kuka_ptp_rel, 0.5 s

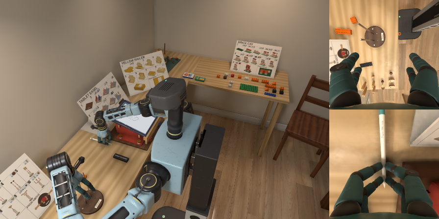R joints 69 21 -85 46 77 -75 116, 596 -206 19, 0 0 -100, 0 -100 0, 2, tips 19 -9 130, 19 8 130, -19 9 130, -19 -8 130. L joints 91 76 -74 119 106 -98 42, 393 272 292, -1 -17 -98, -100 7 0, 107, tips 19 61 131, 19 -61 131, -19 -61 131, -19 62 131. Torso joints 711. Base. Camera -146 686 1212, 26 -73 -64, -94 -35 1

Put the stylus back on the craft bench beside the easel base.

R: PTP_REL {A1 -0.06, A2 -0.22, A3 0.04, A4 -0.31, A5 -0.04, A6 0.06, A7 -0.09}
R: GRIP(0.6)
R: SET_thumb({thumb_x -0.1, thumb_y -26.8, thumb_z 14.3})
R: SET_index({index_x 0.0, index_y 39.7, index_z 32.1})
R: SET_middle({middle_x 0.0, middle_y 39.0, middle_z 30.7})
R: SET_ring({ring_x 0.0, ring_y -40.0, ring_z 32.0})
L: GRIP(107.3)
